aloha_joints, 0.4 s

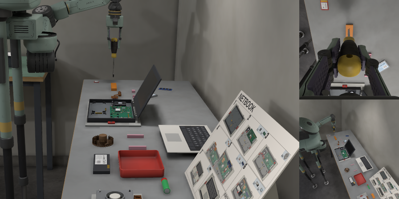R joints -100 110 75 86 -110 -106 -82, 534 418 213, 0 -1 -100, 100 2 0, 31. Torso joints 597. Base. Camera 486 -1881 592, 10 96 -28, 99 -9 4
[-1.748, 1.925, 1.303, 1.499, -1.927, -1.850, -1.436, 0.26, 0.597, 0.000, 0.000, 0.000]

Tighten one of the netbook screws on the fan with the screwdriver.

[-1.782, 1.943, 1.184, 1.761, -2.033, -1.849, -1.804, 0.18, 0.599, 0.000, 0.000, 0.000]
